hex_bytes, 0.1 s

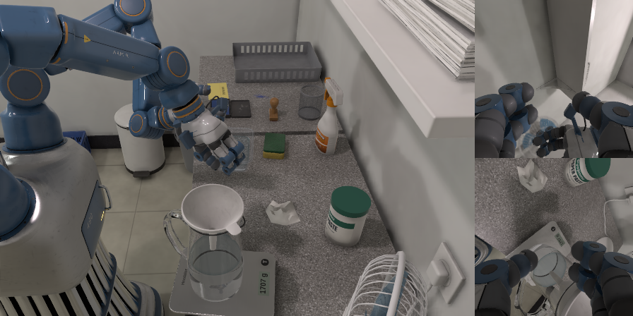R -30 526 636, 47 87 -16, 65 -46 -60, 35, tips 0 -29 116, 15 28 117, -15 28 118. L -58 482 801, 80 -52 -29, -57 -82 -10, 40, tips 0 32 116, 15 -31 118, -15 -30 118. Camera 782, 0 63 78, 100 0 0

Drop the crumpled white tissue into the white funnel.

8C37E58F486580488EB21800800800800800800800800800800800800800800800A5A800800800800800800800800800
